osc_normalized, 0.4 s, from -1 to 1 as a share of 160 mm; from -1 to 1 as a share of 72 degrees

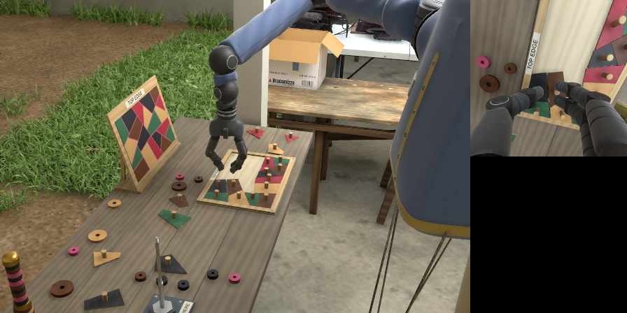R 643 -402 83, 0 0 -100, -99 -11 0, 19, tips 0 -21 177, 15 20 178, -15 20 178. Base. Camera 358 1130 966, 15 -87 -48, -99 -17 0

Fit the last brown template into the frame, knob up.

[0.401, 0.538, 0.002, 0.002, 0.002, 0.309, 0.75, 0.000, 0.000, 0.000, 0.000, 0.000, 0.000, 0.000, 0.000, 0.000, 0.000, 0.000, 0.000]
